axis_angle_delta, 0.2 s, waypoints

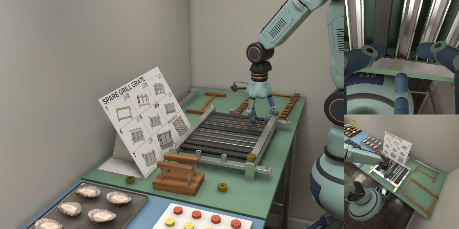R 231 -153 106, -1 -1 -100, -59 -81 1, 42, tips 0 -29 147, 25 14 146, -25 14 147. Base. Camera 328 1188 664, 16 -91 -38, -99 -15 -4

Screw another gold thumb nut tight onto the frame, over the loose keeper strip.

position: 2.3 4.4 0.0; rotation: 0.03 0.00 1.00 23.0; gripper: 4.3; thumb: 0.0 -0.1 0.0; index: 0.0 0.0 0.0; middle: 0.0 0.0 -0.1
base: 0.0 0.0 0.0
